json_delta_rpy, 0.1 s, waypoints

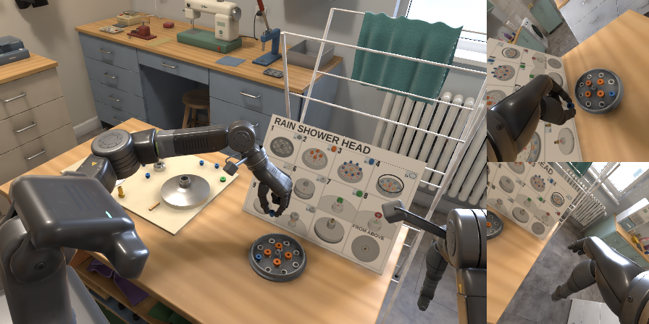R 557 -277 255, 0 0 -100, 97 24 0, 96, tips 15 -12 123, 21 106 124, 4 106 125, -13 107 122, -28 104 102. L 602 110 98, -1 0 -100, -40 92 0, 4, tips 15 -33 124, 16 -59 126, 6 -44 70, -10 -40 62, -21 -39 56. Base. Camera 61 -323 748, 57 58 -58, 73 -68 3

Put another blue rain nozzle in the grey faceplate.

{"right": {"position": {"x": 0.0, "y": -0.3, "z": -0.1}, "rotation": {"roll": 0.0, "pitch": 0.1, "yaw": -0.2}}, "left": {"position": {"x": 6.8, "y": -28.7, "z": -11.0}, "rotation": {"roll": 0.0, "pitch": -0.2, "yaw": 1.3}, "grip": 0.00, "thumb": {"thumb_x": -0.1, "thumb_y": -3.0, "thumb_z": -0.1}, "index": {"index_x": 0.2, "index_y": 3.8, "index_z": -1.2}, "middle": {"middle_x": -0.1, "middle_y": 0.1, "middle_z": -0.3}, "ring": {"ring_x": -0.1, "ring_y": -0.1, "ring_z": 0.6}, "little": {"little_x": 0.2, "little_y": 0.0, "little_z": 0.6}}, "base": {"forward": 0.2, "left": -0.1, "turn_left": 0.0}}
